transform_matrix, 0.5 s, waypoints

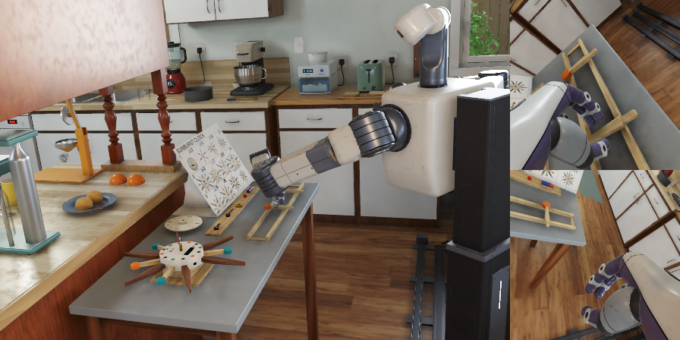R 499 -270 1016, 0 0 -100, 100 1 0, 17, tips 15 31 124, 24 63 126, 6 64 125, -10 40 66, -21 39 60. L 677 67 841, 0 0 -100, -58 82 0, 25, tips 15 -27 124, 24 -67 126, 7 -67 125, -10 -41 66, -22 -39 59. Base. Camera -872 1264 1593, 78 -55 -30, -60 -80 -8
right matrix: -0.006 1.000 0.002 0.499 1.000 0.006 0.003 -0.270 0.003 0.002 -1.000 1.016; gripper: 0.017; thumb: 0.015 0.031 0.124; index: 0.024 0.063 0.126; middle: 0.006 0.064 0.125; ring: -0.010 0.040 0.066; little: -0.021 0.039 0.060
left matrix: -0.817 -0.576 -0.002 0.677 -0.576 0.817 -0.001 0.067 0.002 0.000 -1.000 0.841; gripper: 0.025; thumb: 0.015 -0.027 0.124; index: 0.024 -0.067 0.126; middle: 0.007 -0.067 0.125; ring: -0.010 -0.041 0.066; little: -0.022 -0.039 0.059
base: 0.000 0.000 0.000

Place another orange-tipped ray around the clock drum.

right gripper: 0.018
left matrix: -0.820 -0.572 -0.001 0.677 -0.572 0.820 -0.002 0.067 0.002 -0.001 -1.000 0.826; gripper: 0.024; thumb: 0.015 -0.029 0.124; index: 0.024 -0.064 0.126; middle: 0.007 -0.064 0.125; little: -0.021 -0.039 0.059
